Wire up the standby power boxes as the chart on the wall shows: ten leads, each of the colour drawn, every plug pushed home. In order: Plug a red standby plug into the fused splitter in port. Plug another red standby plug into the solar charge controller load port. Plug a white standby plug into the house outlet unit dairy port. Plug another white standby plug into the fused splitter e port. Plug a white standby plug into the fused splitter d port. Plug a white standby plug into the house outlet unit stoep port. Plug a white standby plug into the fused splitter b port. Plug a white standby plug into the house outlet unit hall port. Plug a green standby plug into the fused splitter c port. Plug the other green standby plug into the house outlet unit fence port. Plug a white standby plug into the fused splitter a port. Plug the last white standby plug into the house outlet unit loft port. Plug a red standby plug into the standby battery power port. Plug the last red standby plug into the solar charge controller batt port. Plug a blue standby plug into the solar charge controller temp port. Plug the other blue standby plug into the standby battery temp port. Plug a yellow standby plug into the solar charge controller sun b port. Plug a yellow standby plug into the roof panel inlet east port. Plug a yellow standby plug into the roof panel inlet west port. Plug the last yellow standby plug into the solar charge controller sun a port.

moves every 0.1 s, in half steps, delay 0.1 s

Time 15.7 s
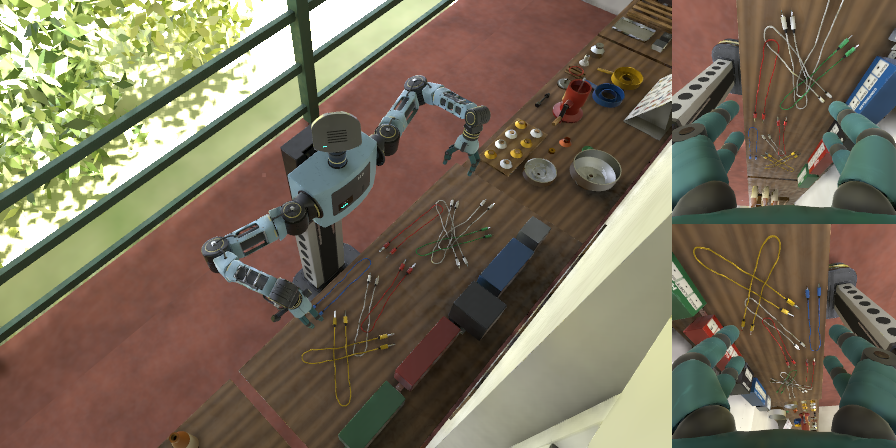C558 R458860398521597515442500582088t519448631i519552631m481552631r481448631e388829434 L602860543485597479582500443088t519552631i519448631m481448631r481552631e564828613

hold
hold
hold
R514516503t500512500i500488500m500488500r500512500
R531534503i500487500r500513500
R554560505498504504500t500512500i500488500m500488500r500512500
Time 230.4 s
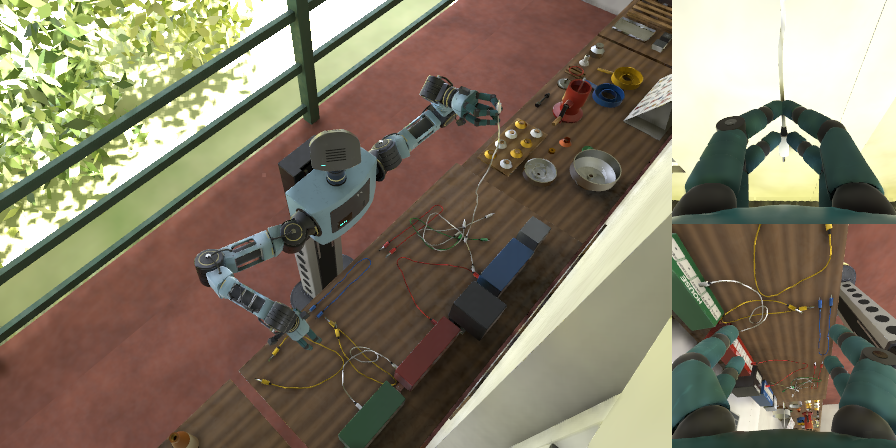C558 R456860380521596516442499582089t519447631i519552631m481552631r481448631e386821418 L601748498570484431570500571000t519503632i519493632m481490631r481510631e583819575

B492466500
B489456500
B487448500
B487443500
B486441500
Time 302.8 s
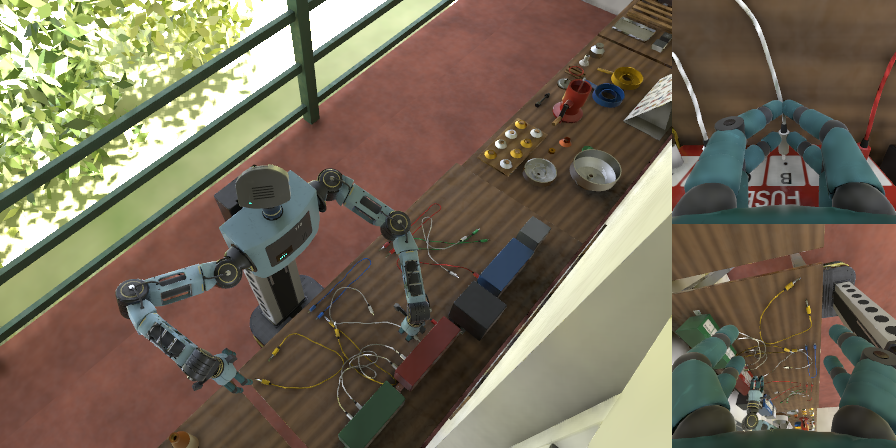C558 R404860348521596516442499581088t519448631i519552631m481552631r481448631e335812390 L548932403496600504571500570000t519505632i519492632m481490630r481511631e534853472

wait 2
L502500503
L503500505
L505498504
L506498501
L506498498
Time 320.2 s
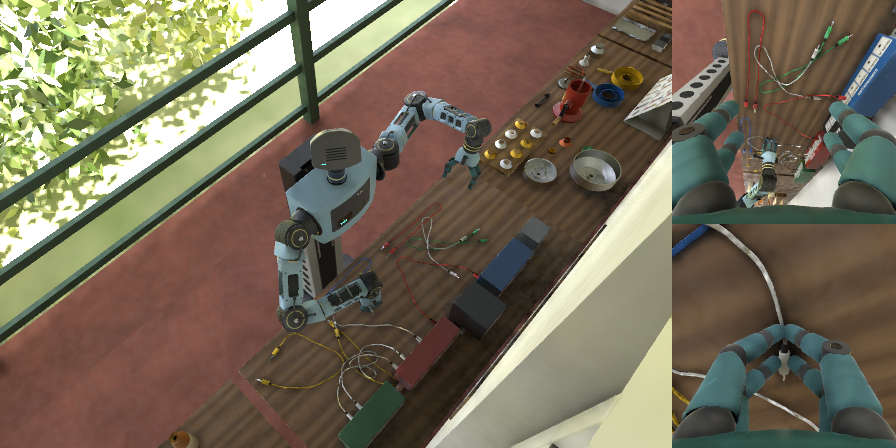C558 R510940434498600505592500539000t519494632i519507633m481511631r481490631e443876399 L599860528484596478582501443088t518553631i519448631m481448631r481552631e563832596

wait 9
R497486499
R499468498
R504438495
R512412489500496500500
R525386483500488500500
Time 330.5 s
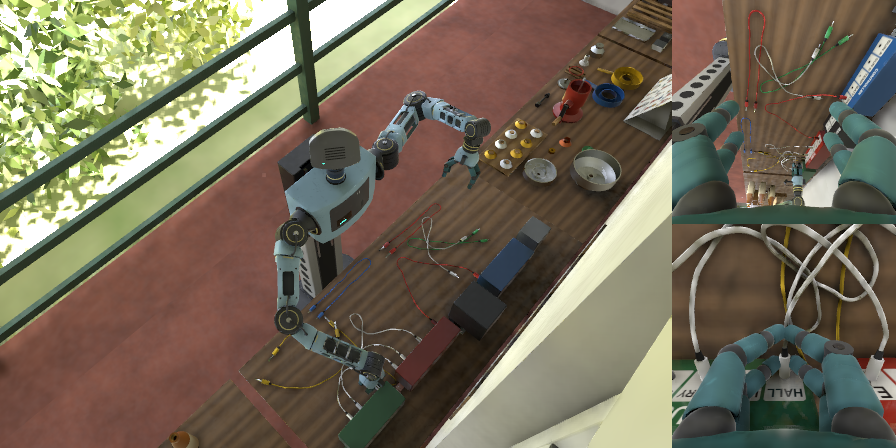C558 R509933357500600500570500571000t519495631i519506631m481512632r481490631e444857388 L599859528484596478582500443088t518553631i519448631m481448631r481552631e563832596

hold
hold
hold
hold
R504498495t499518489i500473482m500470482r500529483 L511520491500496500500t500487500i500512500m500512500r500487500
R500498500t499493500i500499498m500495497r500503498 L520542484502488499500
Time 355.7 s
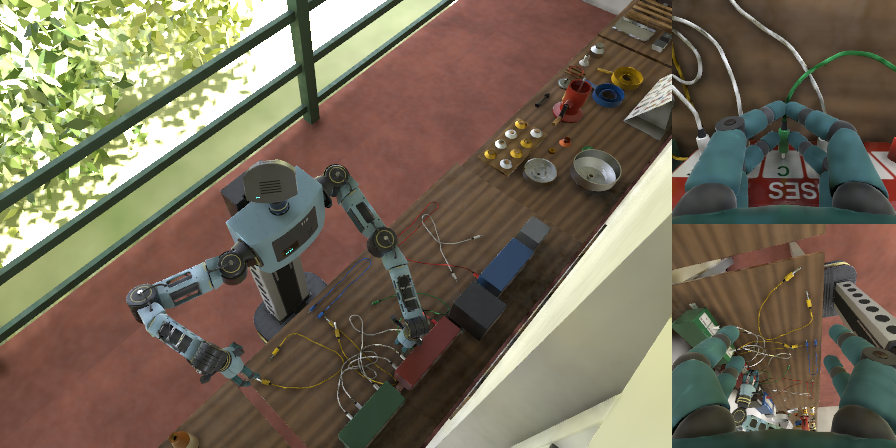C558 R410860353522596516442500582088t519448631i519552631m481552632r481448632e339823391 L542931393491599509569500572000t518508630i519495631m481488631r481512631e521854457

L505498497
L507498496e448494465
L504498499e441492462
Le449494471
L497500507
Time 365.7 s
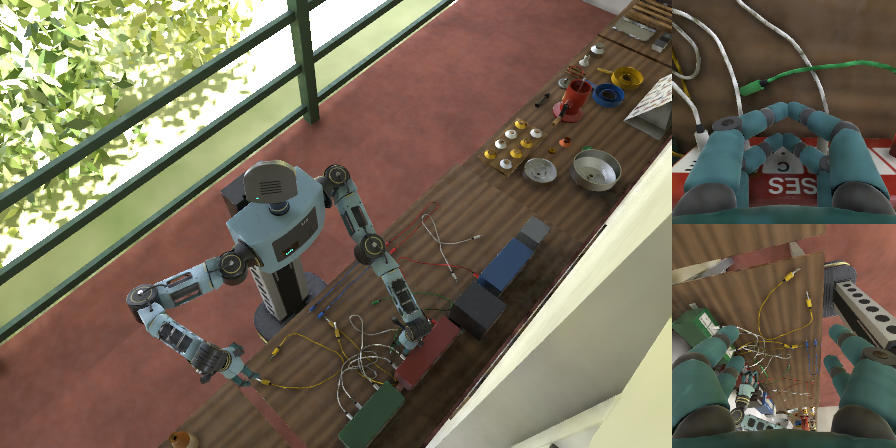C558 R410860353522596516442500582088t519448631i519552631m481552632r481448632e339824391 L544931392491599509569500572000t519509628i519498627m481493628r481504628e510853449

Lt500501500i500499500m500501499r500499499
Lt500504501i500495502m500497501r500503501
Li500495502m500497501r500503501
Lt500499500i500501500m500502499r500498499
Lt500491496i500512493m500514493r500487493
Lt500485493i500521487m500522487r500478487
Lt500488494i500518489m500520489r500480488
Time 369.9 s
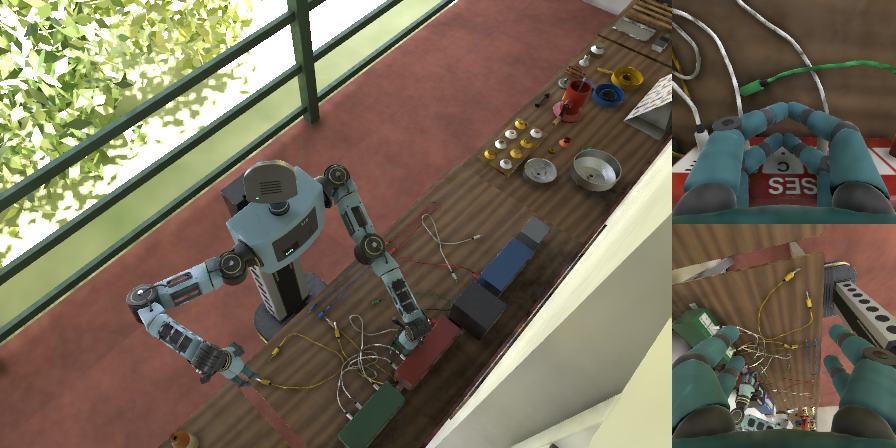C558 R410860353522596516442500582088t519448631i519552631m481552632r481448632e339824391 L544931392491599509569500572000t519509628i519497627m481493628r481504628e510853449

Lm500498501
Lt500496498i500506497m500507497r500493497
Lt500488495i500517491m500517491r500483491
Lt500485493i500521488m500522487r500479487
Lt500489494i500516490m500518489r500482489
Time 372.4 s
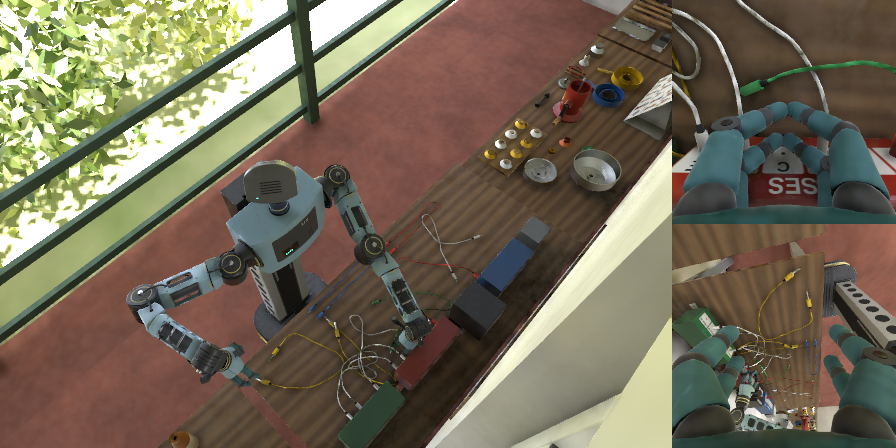C558 R410860353522596516442500582088t519448631i519552631m481552632r481448632e339824391 L544931392491599509569500572000t519511630i519495628m481492628r481506628e510853449

Lt500493497i500511495m500512495r500488495
Lt500486493i500520488m500521488r500479488
Lt500487494i500518489m500520488r500480488
Lt500493497i500511494m500513493r500487493
Lt500499500i500501500m500504499r500496499
Lt500504501i500495502m500497501r500503501
Lt500504501i500495502
Lt500502501
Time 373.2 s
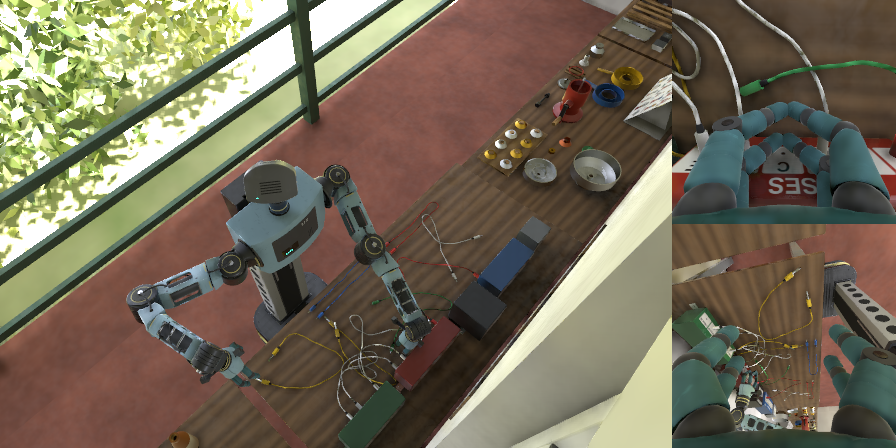C558 R410860353522596516442500582088t519448631i519552631m481552632r481448632e339824391 L544931392491599509569500572000t519510629i519496628m481492629r481505629e510853449

Lt500494498i500507497m500509496r500491496
Lt500487494i500518490m500519490r500481489
Lt500486493i500520488m500522488r500479487
Lt500492497i500512494m500514493r500486493
Lt500499500i500502499m500504498r500496498
Lt500504502i500495502m500498501r500502501
Lm500498501r500502501
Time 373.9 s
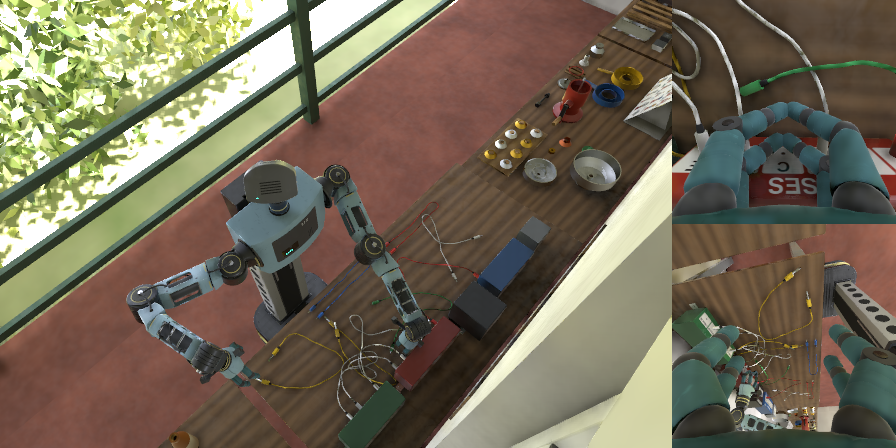C558 R410860353522596516442500582088t519448631i519552631m481552632r481448632e339824391 L544931392491599509569500572000t519509629i519497628m481493628r481504628e510853449

hold
Lt500496498i500506497m500506497r500494497
Lt500488494i500516491m500517491r500483490
Lt500485493i500521488m500521487r500479487
Lt500489495i500516491m500518489r500482489
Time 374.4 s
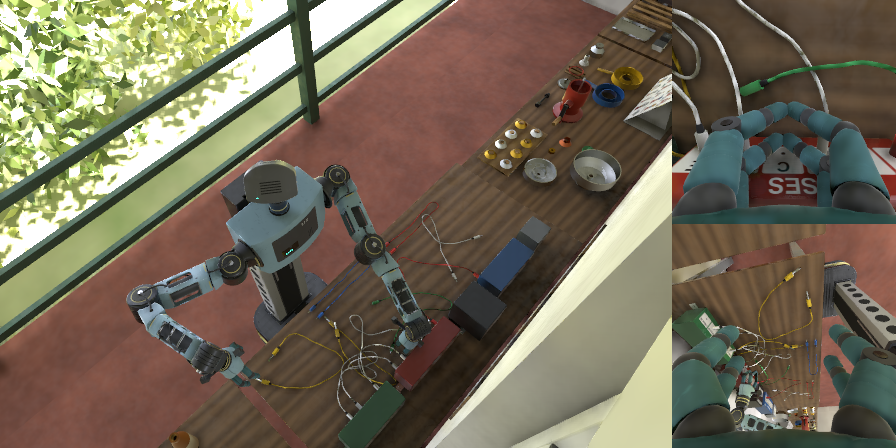C558 R410860353522596516442500582088t519448631i519552631m481552632r481448632e339824391 L544931392491599509569500572000t519509628i519497627m481493628r481504628e510853449

Lt500496499i500506497m500508496r500492496
Lt500503502i500496502m500498501r500502501
Lt500504501i500495502m500497501r500503501
hold
Lt500498499i500502499m500503499r500497499
Lt500490496i500513493m500514493r500486493
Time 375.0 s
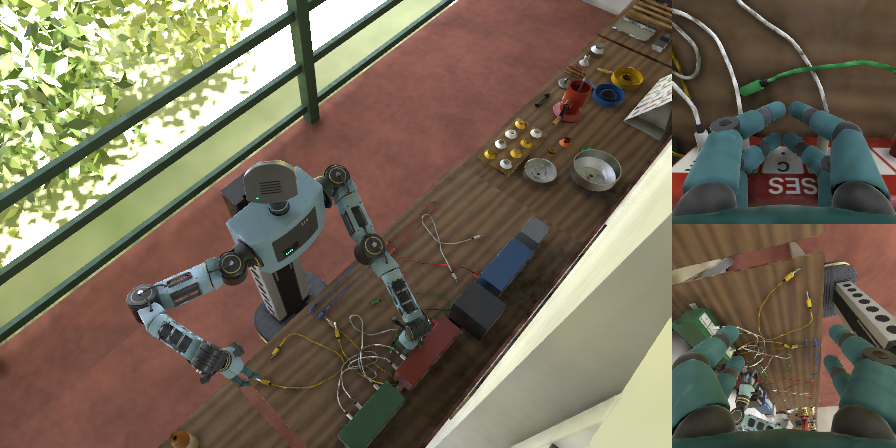C558 R410860353522596516442500582088t519448631i519552631m481552632r481448632e339824391 L544931392491599509569500572002t519512630i519494629m481491629r481507629e510853449

Lt500485493i500521487m500522487r500478487
Li500518489m500520488
Lt500494497i500509495m500512494r500489493
Lt500501500i500500501m500502499r500499499
Lt500504502i500495502m500497501r500503501
hold
Li500497501
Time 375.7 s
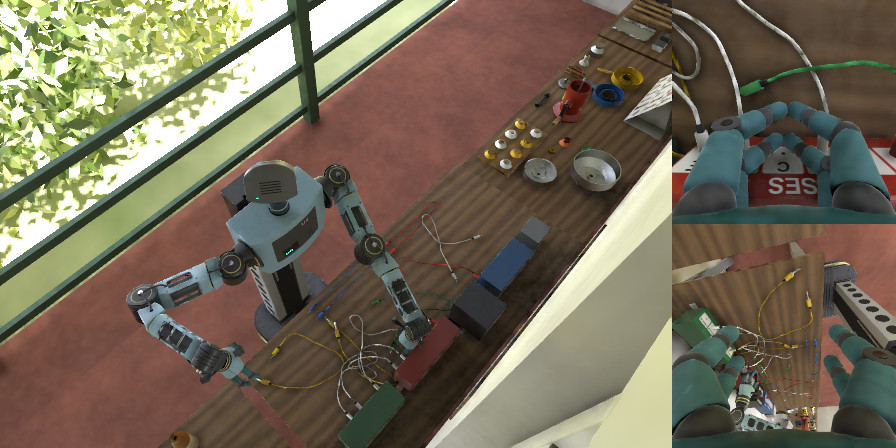C558 R410860353522596516442500582088t519448631i519552631m481552632r481448632e339824391 L544931392491599509569500572000t519511629i519495628m481491628r481506629e510853449

Lt500494498i500508496m500509496r500491496
Lt500487494i500518490m500519490r500481490
Lt500486493i500520488m500521488r500479487
Lt500491495i500514492m500516491r500484490
Lt500498499i500505498m500507497r500493497
Lt500504501i500495502m500498501r500503501
Lm500497501
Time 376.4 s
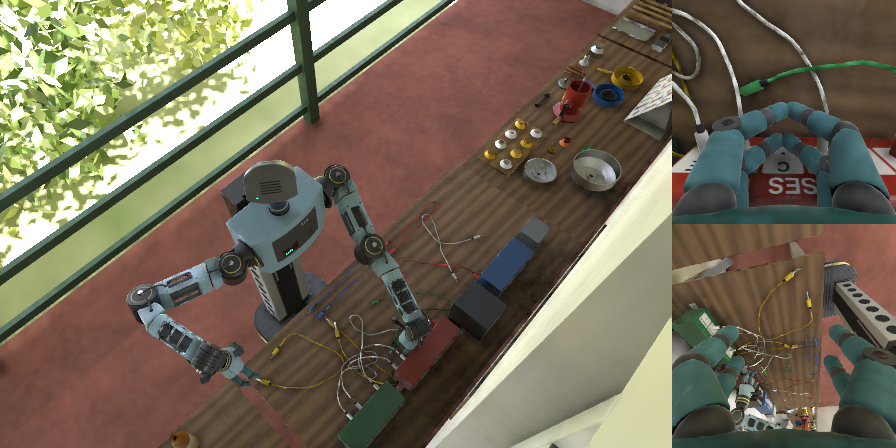C558 R410860353522596516442500582088t519448631i519552631m481552632r481448632e339824391 L544931392491599509569500572000t519509629i519497627m481493628r481504628e510853449

Lm500498501
Lt500495498i500507497m500508496r500492496
Lt500488494i500518490m500519490r500482489
Lt500486493i500520488m500521487r500479487
Lt500491496i500514492m500516491r500484491
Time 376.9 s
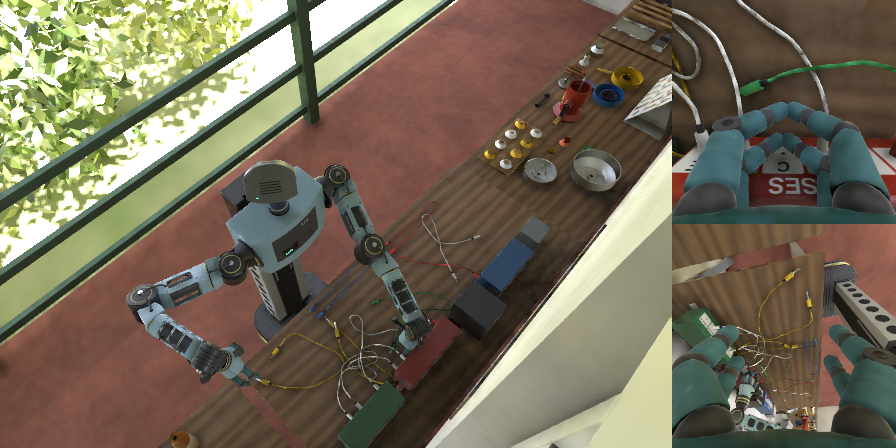C558 R410860353522596516442500582088t519448631i519552631m481552632r481448632e339824391 L544931392491599509569500572000t519509628i519497627m481493628r481504628e510853449

Lt500498500i500504498m500506497r500494497
Lt500504502i500495502m500497501r500503501
hold
Lm500498501r500502501
Lt500497499i500505498m500506498r500494498
Lt500489495i500515492m500516492r500484492
Lt500485493i500521488m500522488r500479488
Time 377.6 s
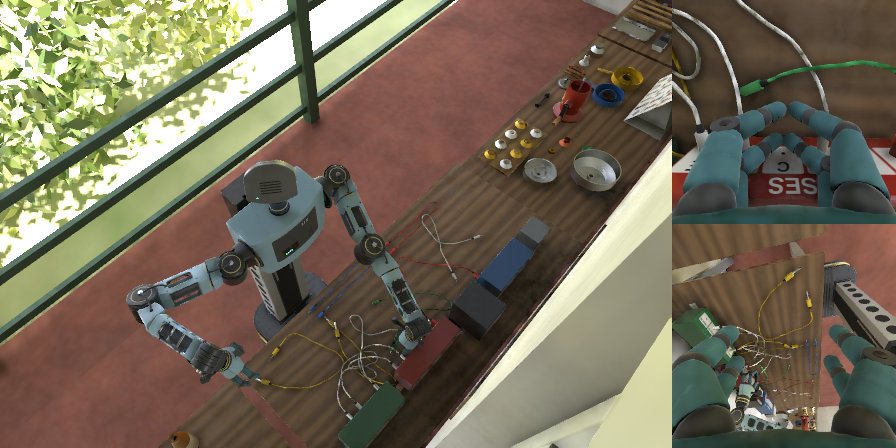C558 R410860353522596516442500582088t519448631i519552631m481552632r481448632e339824391 L544931392491599509569500572000t519510629i519496628m481492628r481505628e510853449

Lt500488494i500517490m500519489r500481488
Lt500495498i500507496m500510495r500491495
Lt500502501i500497501m500499500r500501500
Lt500504501i500495502m500497501r500503501
Lt500503501
Lt500497499i500504498m500505498r500495498
Lt500489496i500515492m500516492r500484492
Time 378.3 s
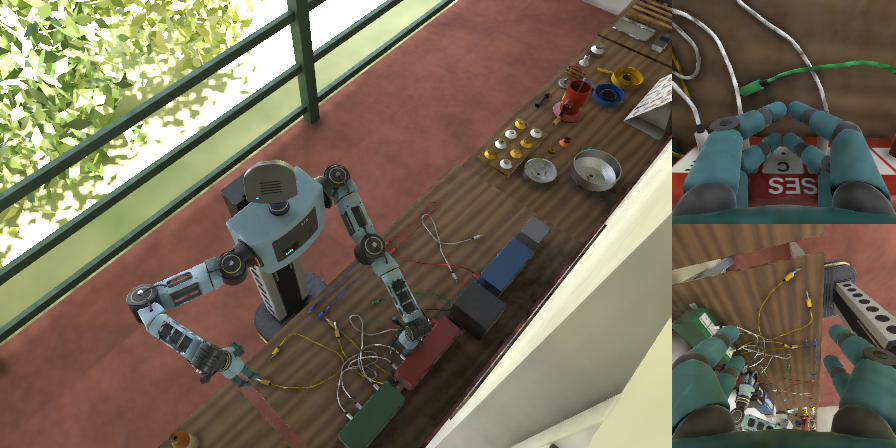C558 R410860353522596516442500582088t519448631i519552631m481552632r481448632e339824391 L544931392491599509569500572002t519512629i519494628m481491629r481507629e510853449

Lt500485493i500520488m500521488r500479487
Lt500492496i500513493m500514492r500486492
Lt500499500i500503499m500505498r500496498
Lt500504501i500495502m500497501r500503501
Lt500504501r500503501
Lt500502500i500498501m500499500r500501500
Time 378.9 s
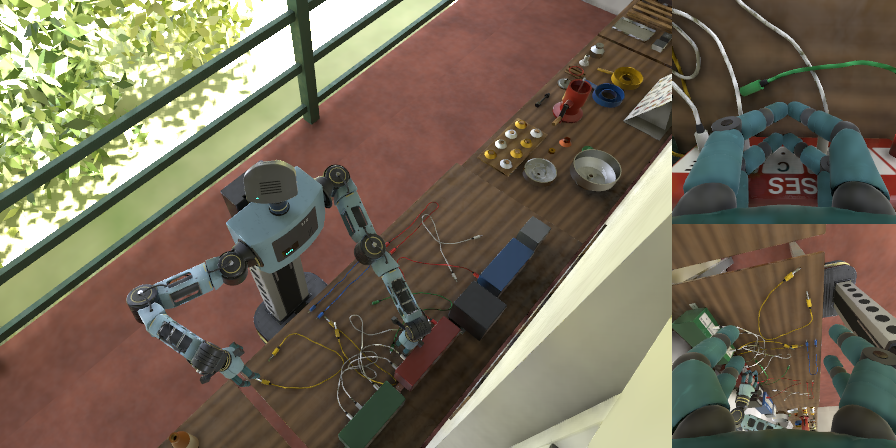C558 R410860353522596516442500582088t519448631i519552631m481552632r481448632e339824391 L544931392491599509569500572000t519511629i519495628m481492629r481506628e510853449

Lt500493497i500510495m500511495r500489495
Lt500486494i500519489m500521489r500480489
Lt500486494i500519489m500521488r500480488
Lt500492496i500512493m500514492r500486492
Lt500499500i500502499m500504498r500495498
Lt500504502i500495502m500497501r500503501
Lm500497501
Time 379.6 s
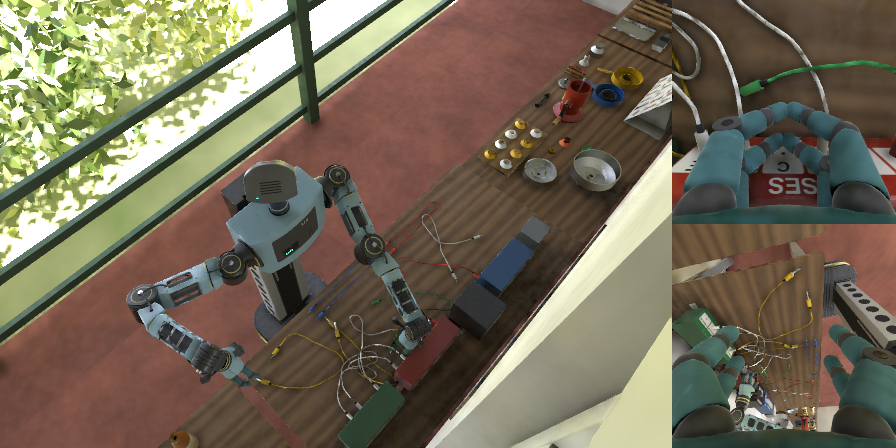C558 R410860353522596516442500582088t519448631i519552631m481552632r481448632e339824391 L544931392491599509569500572000t519509629i519497627m481493628r481505628e510853449

R505502504t500508500i500492500m500493500r500507500 Lt500504501i500495502m500497501r500504501
R522512507500504500500t500512500i500488500m500490500r500511500 Lt500514503i500484504m500485504r500516504
R544526511498514501500t500512500i500488500m500490500 Lt500531503i500465504m500466504r500536505e508502504
R572542517498536504500t500512500i500489500m500490500r500510500 L501498504t500537500i500457501m500458501r500543501e524504515
R588552520497558507500t500512500i500488500m500489500r500511500 L501494504e548504528
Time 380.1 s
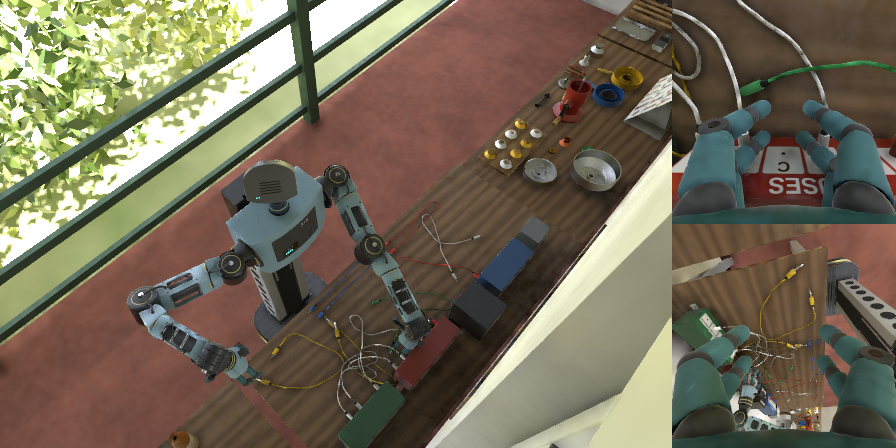C558 R412862353522596515444499583067t519459631i519542631m481544632r481456632e340824390 L543931392491599509569500572031t519526633i519479632m481477632r481521633e511853449

R593554524496580508500t500512500i500488500m500489500r500511500 L497482507m500478498r500522497e573498545
R592554522497596509500t500512500i500488500m500489500r500511500 L490468514t500507499m500476497r500524497
R587550521497604509500t500510500i500488500m500488500r500512500 L473452532t500505499i500495499m500473496r500526496
R582548522499606510500t500505500i500494500m500488500r500512500 L459444557498502501500t500502499i500498499m500474495r500525495
R581546520499606510500t500503500i500494500m500493499r500507499 L459432590498508501500t500499500i500500499m500491498r500507498
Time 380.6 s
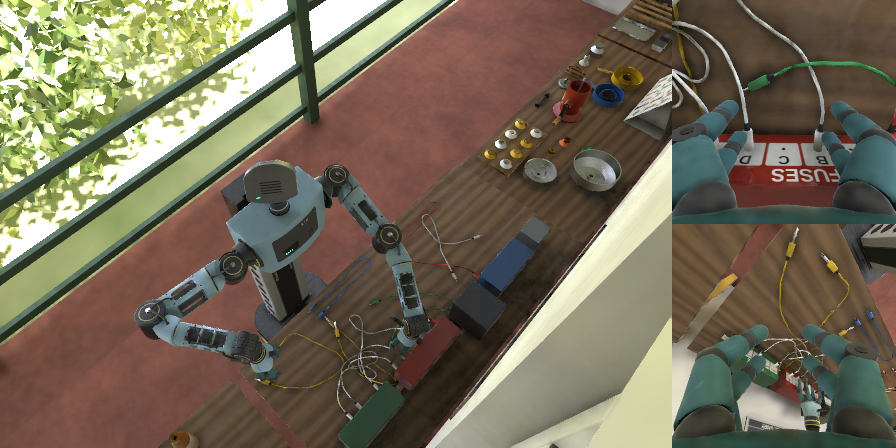C558 R432874357519598501502499600029t519478631i519524631m481527632r481473632e347826380 L541926394492599509569499572091t519554631i519447631m481446631r481555631e525852459

R581546520502608511500i500497499r500503499 L470424621497516499500i500501500m500503501r500496501
R584546521504608509500t500506499i500491498m500493498r500507498 L491416641495532496500t500498501m500508502r500492502
R584548521507610510500t500501500i500498500m500498500r500501500 L507414647492546496500t500499500
R584548518507610510500r500501500e617558445 L519410646488558493500e553446657
R583550519508610509500 L522410647487566495500
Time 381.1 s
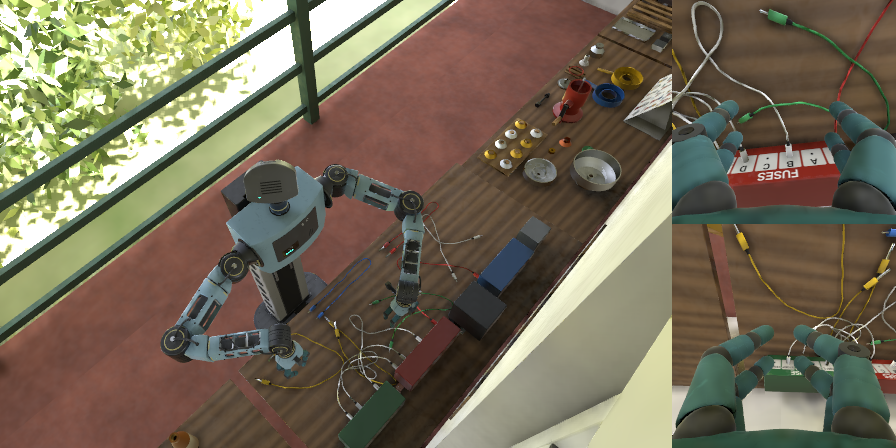C558 R448884360507600494570499571019t519482631i519518631m481519631r481481631e366837364 L539911417497600505582500558088t519552631i519448631m481447631r481553631e546845487

R582548517509610506500 L522410647487572495500
R582548517509610503500i500501500 L522412647485574496500
R580548516511610502500 L523412646483574497500
R582550517512608499500 L525412645482574498500
R592556518511606498500 L525412645483574500500
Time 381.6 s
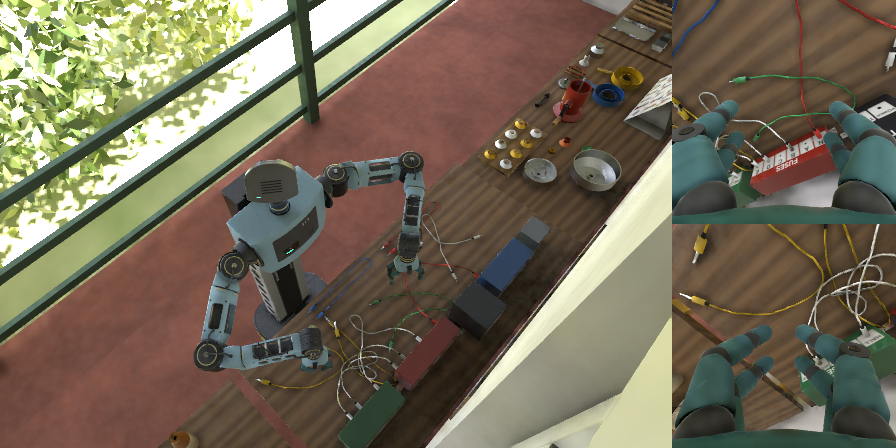C558 R465894363499600499600501502022t519481631i519519631m481520631r481481631e388847358 L544893446501600492599500512088t519552631i519448631m481448631r481553631e549836523

R597562519509598496500 L525412645482574502500
R594560519507576496500 L525410645483574504500
R583554516505550497500 L527410644483572507500
R564542513502526496500 L525410642486564507500
R546528508 L523414639487552506500e421504572
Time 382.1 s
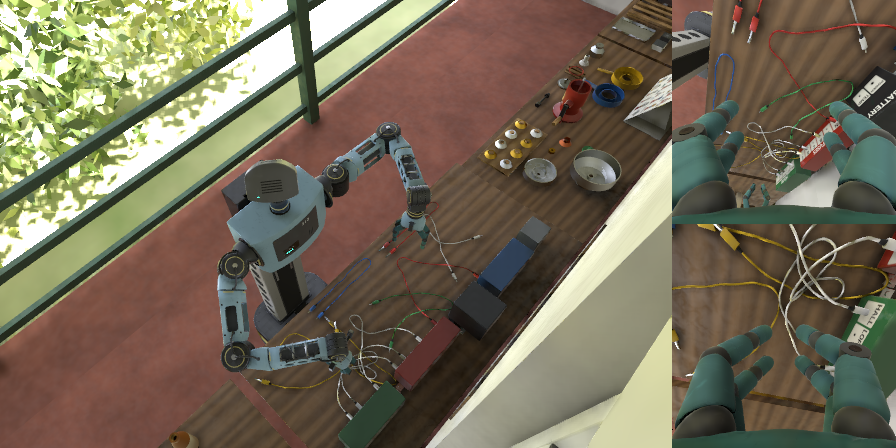C558 R484906367501600505586502449022t519481631i519519631m481520631r481481631e406856360 L549875475492598481592500462088t519552631i519448631m481448631r481552631e532831555

R524516503 L519422622492536506500e437510550
L515434601495522503500
L510452575
R499500498 L507466553
L504480531
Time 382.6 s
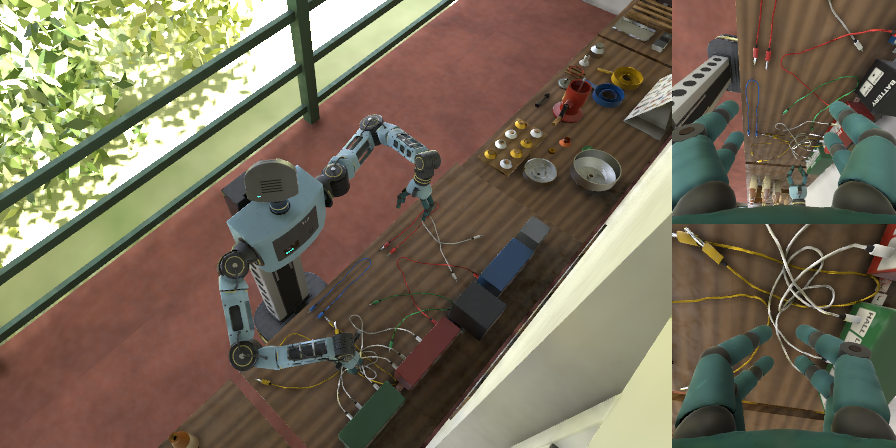C558 R489908368502600505584501446022t519481631i519519631m481520631r481481631e411858362 L553861496485596477583499444088t519552631i519448631m481448631r481552631e518832567

hold
hold
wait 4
L494498499
R496500501 L493498497
hold
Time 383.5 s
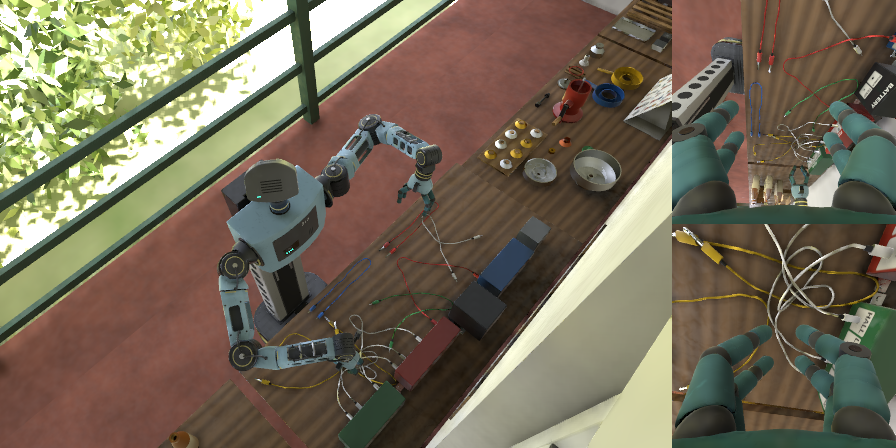C558 R489908367503600505584500446022t519481631i519519631m481520631r481481631e411858362 L554860499485596478583500443088t519552631i519448631m481448631r481552631e517833567

hold
hold
R497498499
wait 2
B502506500
B505518500
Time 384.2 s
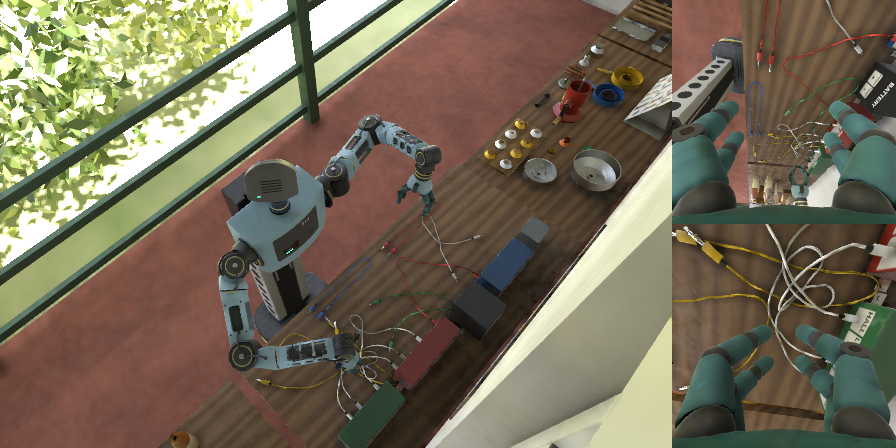C558 R489908367503600505584500446022t519481631i519519631m481520631r481481631e411858362 L553859499485596478582500443088t519552631i519448631m481448631r481552631e517833567

B508530500
B510540500
B512548500
B514554500
B515556500
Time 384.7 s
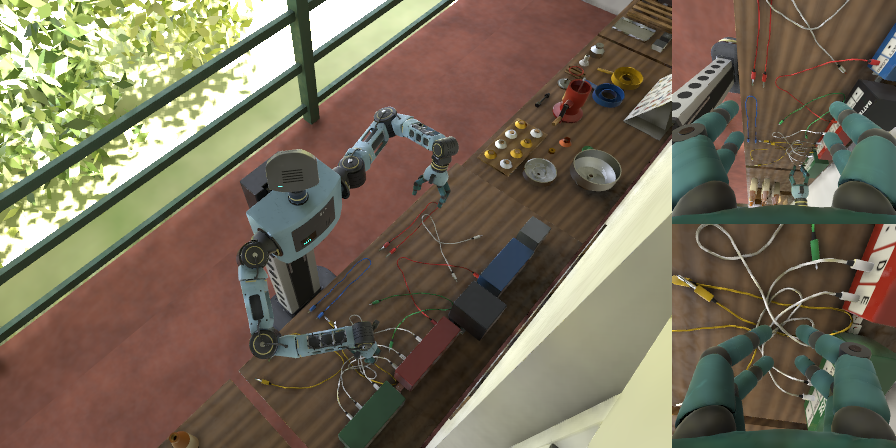C558 R504908376503600505584500446022t519481631i519519631m481520631r481481631e426858371 L569860508485596478583500443088t519552631i519448631m481448631r481552631e533832577

B514555500
B513551500
B512545499
B510536499
B506524500
